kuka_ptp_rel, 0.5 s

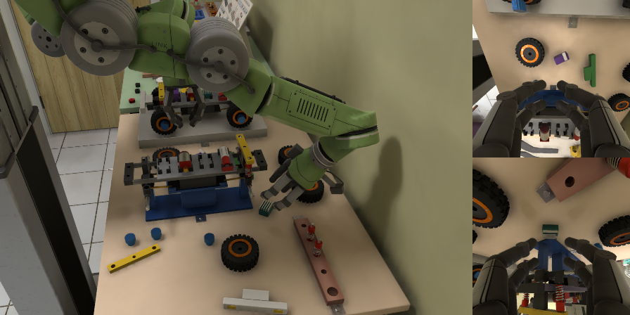R joints 2 37 27 1 58 -119 158, 488 -135 75, -49 33 -81, -54 -84 -1, 43, tips 18 -29 147, 18 29 147, -18 29 147, -18 -29 147. L joints -18 -54 62 98 56 -129 -113, 300 81 161, 1 -18 -98, 100 0 1, 16, tips 18 16 146, 18 -16 146, -18 -16 147, -18 16 147. Torso joints 831. Base. Camera 281 -809 670, 14 80 -58, 99 -17 0

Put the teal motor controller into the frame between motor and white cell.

R: PTP_REL {A1 -0.18, A2 -0.15, A3 -0.61, A4 0.43, A5 -0.11, A6 0.65, A7 0.69}
L: PTP_REL {A1 0.03, A2 0.07, A3 0.02, A4 -0.10, A5 0.03, A6 -0.03, A7 -0.01}
L: GRIP(16.3)
